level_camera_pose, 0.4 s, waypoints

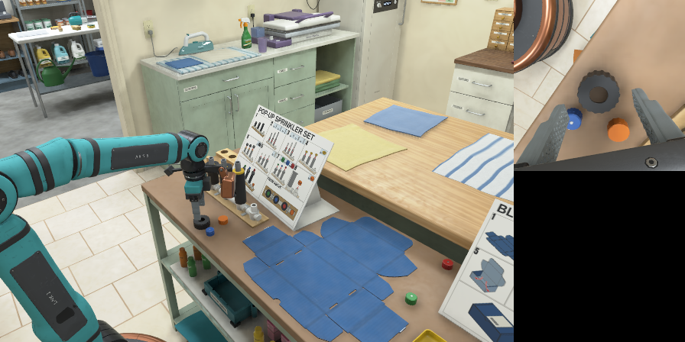R -217 731 1060, 0 100 0, 4 0 100, 70. Base. Camera 793, -2 49 87, 100 4 0
R446683515500600500504500600070 B500500500

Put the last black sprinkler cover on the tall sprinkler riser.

R446692515500600500504500600070
